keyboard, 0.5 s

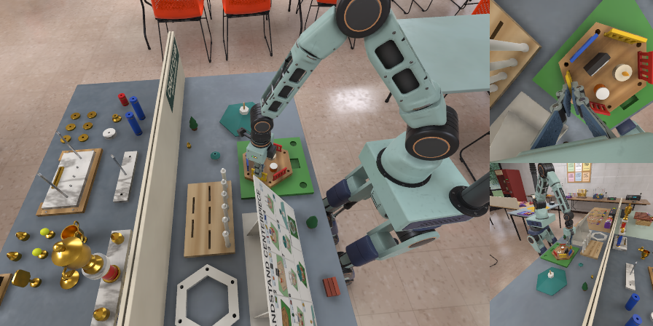R 37 818 537, 0 100 0, 43 0 90, 4. Base. Camera 1659, -2 82 58, 100 2 0

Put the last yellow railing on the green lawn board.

> f12 w1 z10
